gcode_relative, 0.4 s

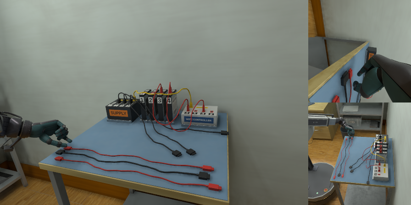R 522 255 34, 16 -78 -60, 98 20 0, 3, tips 15 32 121, 16 64 122, 6 36 87, -9 31 78, -18 33 70. Base. Camera 41 -329 386, 88 35 -31, 34 -94 -9

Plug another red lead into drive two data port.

G91 G1 X5.3 Y-16.0 Z-17.5 A0.1 B-0.1 C-6.8 S7.2
M100 (thumb) -0.4 -3.3 0.9
M100 (index) -0.4 2.4 0.6
